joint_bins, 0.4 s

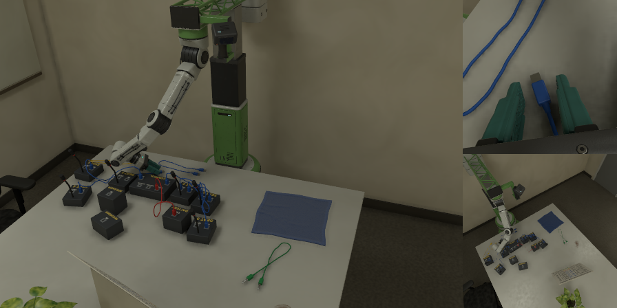R joints 10 51 116 57 -81 -100 -17, 512 -182 23, -35 71 -62, 90 44 -1, 37. Torso joints 562. Base. Camera 2226 954 1314, -79 -33 -51, -36 93 -3

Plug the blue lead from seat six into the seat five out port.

130 126 128 123 129 129 130 0 128 128 128 128
